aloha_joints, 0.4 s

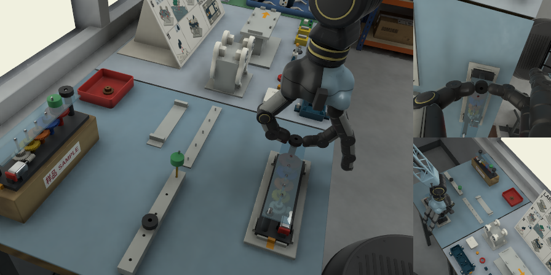R joints -32 30 -29 132 35 25 148, 529 58 68, 1 1 -100, -99 -11 -1, 22, tips 0 -25 157, 30 102 174, 0 21 160, -30 94 176. Torso joints 472. Camera 595 589 502, 15 -74 -66, -96 -26 8
[-0.558, 0.519, -0.501, 2.306, 0.616, 0.433, 2.582, 0.15, 0.000, -0.025, 0.157, 0.030, 0.102, 0.174, 0.000, 0.021, 0.160, -0.030, 0.094, 0.176, 0.472]

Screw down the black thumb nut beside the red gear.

[-0.447, 0.494, -0.373, 2.306, 0.467, 0.399, 2.233, 0.21, 0.000, -0.030, 0.158, 0.030, 0.109, 0.170, 0.000, 0.027, 0.160, -0.030, 0.104, 0.171, 0.472]
